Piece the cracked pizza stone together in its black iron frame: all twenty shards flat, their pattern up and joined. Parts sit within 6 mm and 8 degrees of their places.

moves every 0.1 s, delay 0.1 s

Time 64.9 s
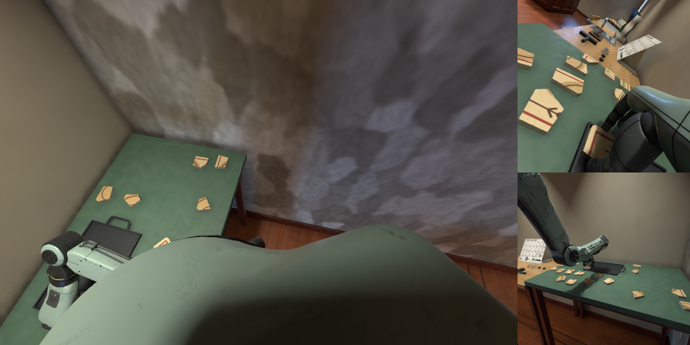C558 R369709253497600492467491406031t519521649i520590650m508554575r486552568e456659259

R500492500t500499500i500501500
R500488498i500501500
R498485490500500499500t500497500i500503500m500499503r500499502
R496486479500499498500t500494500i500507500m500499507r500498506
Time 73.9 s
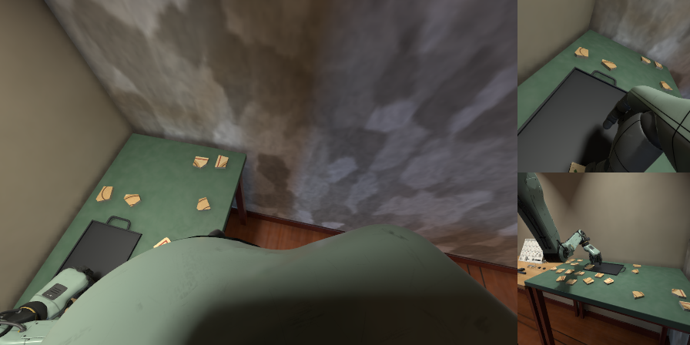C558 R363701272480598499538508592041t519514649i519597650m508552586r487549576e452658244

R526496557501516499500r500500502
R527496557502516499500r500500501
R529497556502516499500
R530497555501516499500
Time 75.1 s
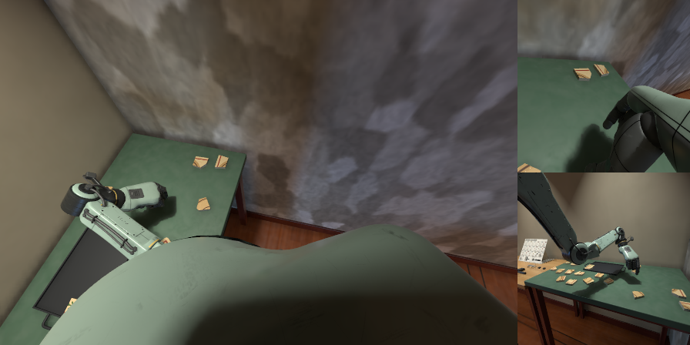C558 R405698345489598513590504544041t519514648i519598650m508553589r487548580e456656272

R542501547502515498500
R543501546501515498500
R544501544501516499500
R545502543501516499500
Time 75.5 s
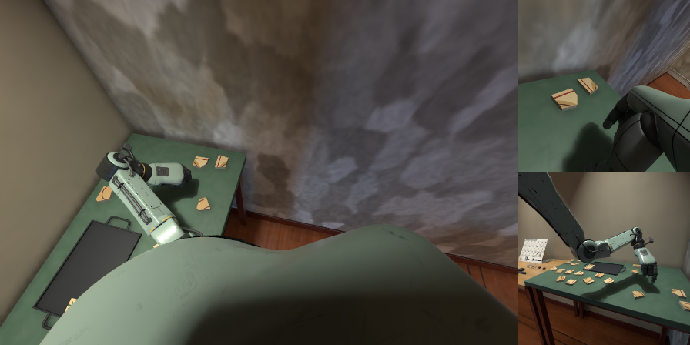C558 R424698366494599516598503521041t519514648i519598650m508553589r487548580e457652285

R547504542501515498500
R547504540501515498500
R544504536501514499500
R539505531500512499500
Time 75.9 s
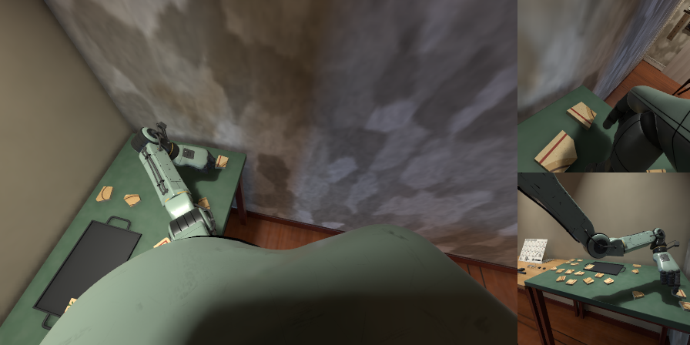C558 R445700385500599517600501497041t519514648i519598650m508553589r487548580e461646299

R531506522500509499500
R521506515501507499500
R510505507
hold
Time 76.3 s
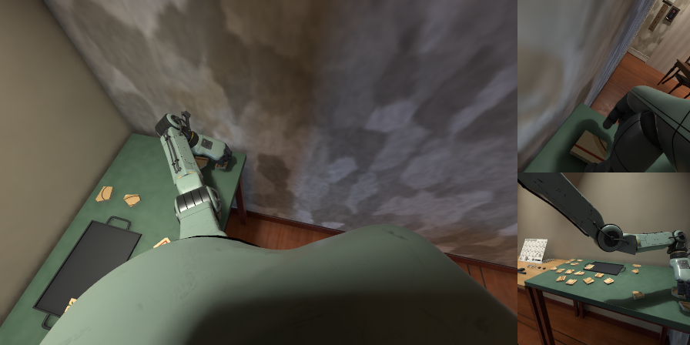C558 R460703396503599517598500481041t519514648i519598650m508553589r487548580e463638310

R499500500500500500500
R499500500
hold
hold
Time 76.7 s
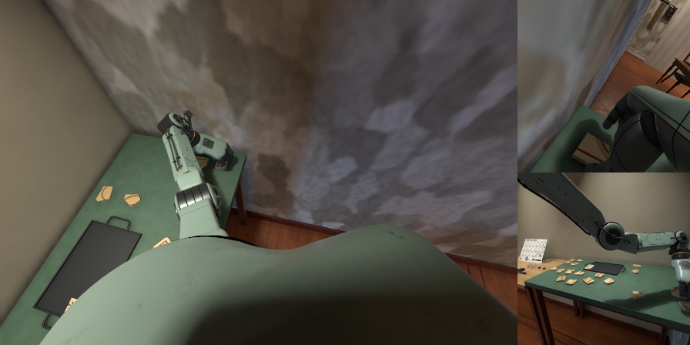C558 R460703397503599517598500481041t519514648i519598650m508553589r487548580e464638311

hold
hold
R500510499t500504500i500496500
R501520500t500507500i500493500
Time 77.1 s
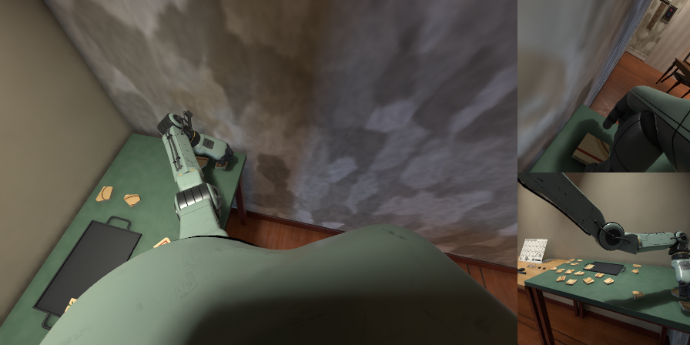C558 R460704397503598517598500481041t519514648i519597650m508553589r487548580e464638311

R501518500t500510500i500490500
R500511500t500511500i500489500
Rt500510500i500494500
R500501500t500497500i501494500
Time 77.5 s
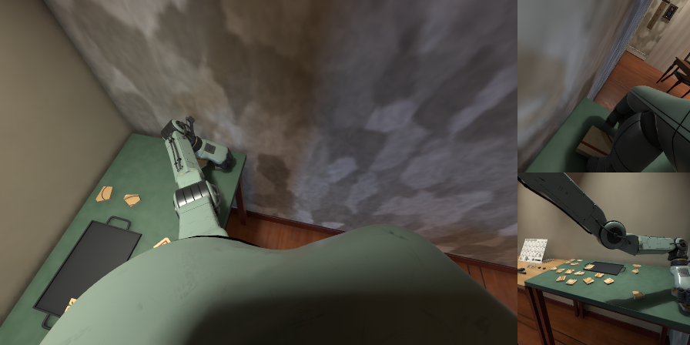C558 R461711396504599517598500481026t519525649i519587650m508553589r487548580e463636312

Rt501500500i501495499
Rt501504499i501491498m500500497r500500497
Rt501511498i501491498m500500496r500500496
hold
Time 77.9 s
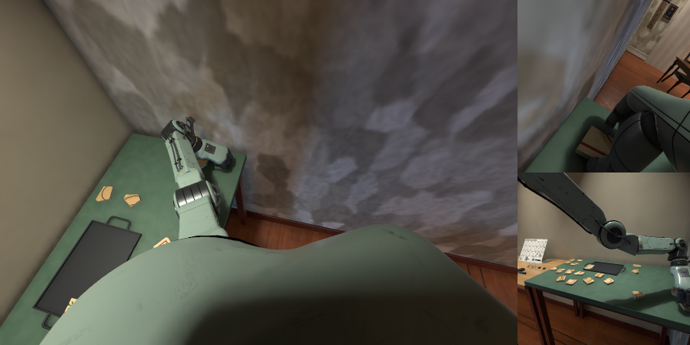C558 R460711396503599517598500481026t520523649i520584650m508553587r487548578e463636312

Rt500512498i501490498m500500496r500500496
Rm500500496
R500498500m500500496r500500497
R500491500t501510498m500500496r500501497
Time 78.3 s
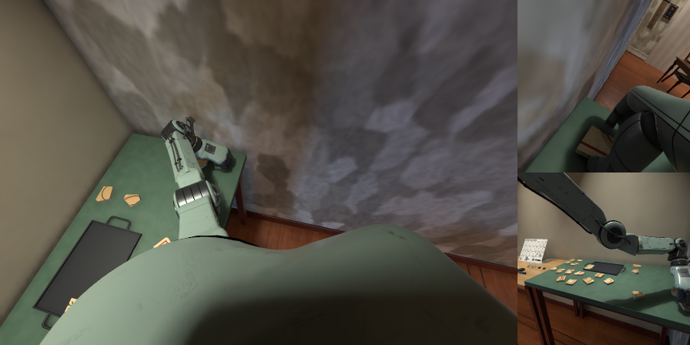C558 R461711396503599517598500481025t519524648i520584650m508553582r487548573e463636312

R499485499500499500500
R494485492500494500500m500500497r500501497
R489489484500489500500t501511498m500500497r500501497
R486492477500486501500
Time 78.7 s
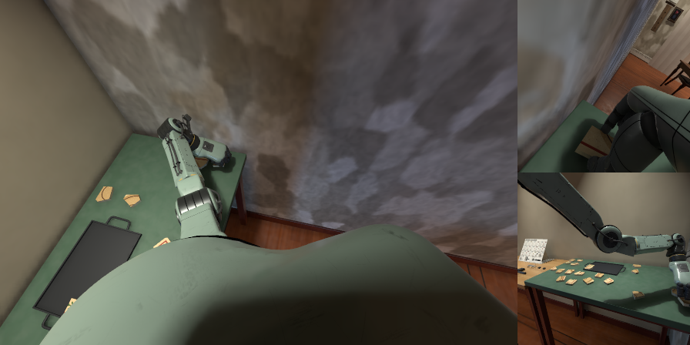C558 R459705394502599517599500487025t519524648i520584650m508553578r487550570e464640308

R484494473500483501500t501511499m500501498r500501498
R481495472500481500500
R478496467500478500500
R475496463500474501500
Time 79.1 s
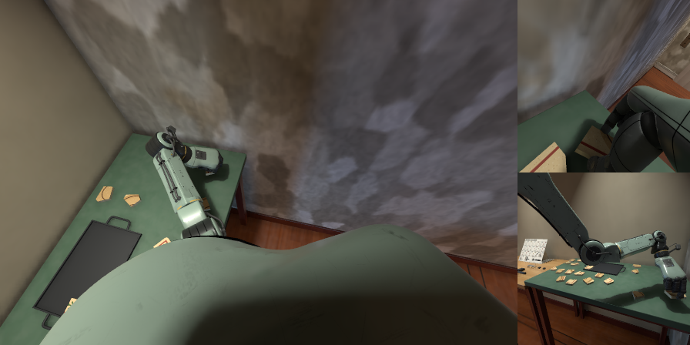C558 R451702382496598517599501514026t520524649i520584650m508554576r487551567e467652293

R473496460500472501500
R472496458500472501500
R471497458499471501500
R471498459499471501500
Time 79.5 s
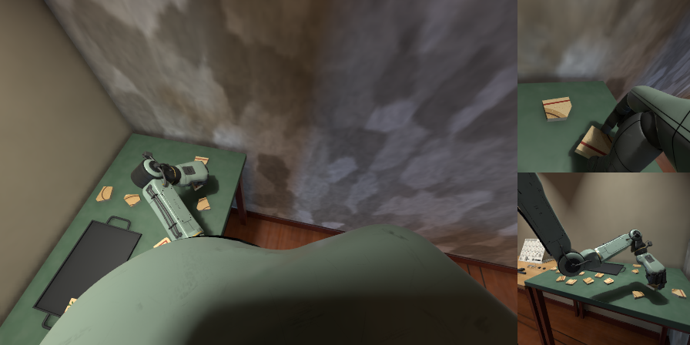C558 R438700364489598514584502554026t520524649i520584650m508554576r487551567e473662273

R471498459499471501500
R471498459499471501500
R471498459499471501500
R470499458498471501500
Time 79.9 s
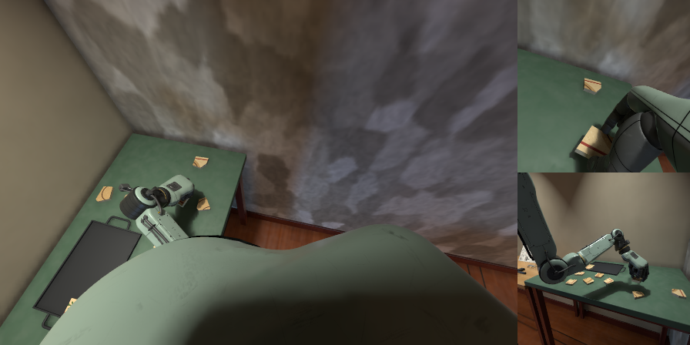C558 R425699345484598507552503586026t520524649i520584650m508554576r487551567e482666258

R470500458498470501500
R470500459498470501500
R470500459498471501500
R469500459498471501500
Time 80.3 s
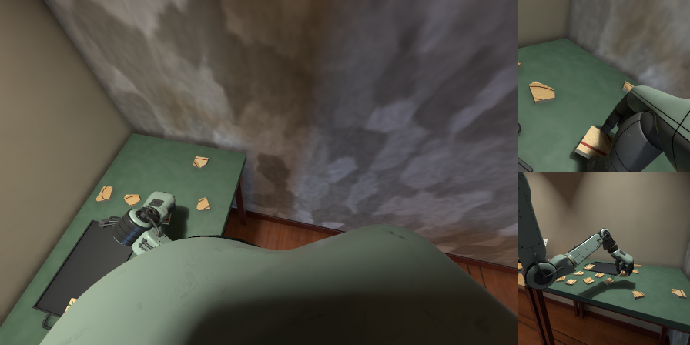C558 R412698326483599497509504600026t520524649i520584650m508554576r487551567e489668250

R469501459498471501500
R469501459498471501500
R469502458498470501500
R469501459498470501500
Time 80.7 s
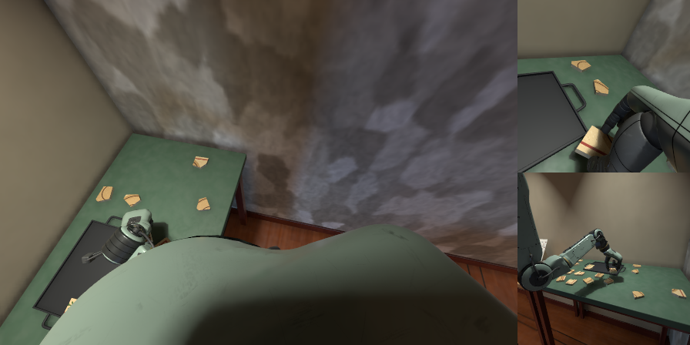C558 R399699307487599489465506593026t520524649i520584650m508554576r487551567e493668247

R469502459498471500500
R469503458498471500500
R468504458497471500500
R468503459498471500500
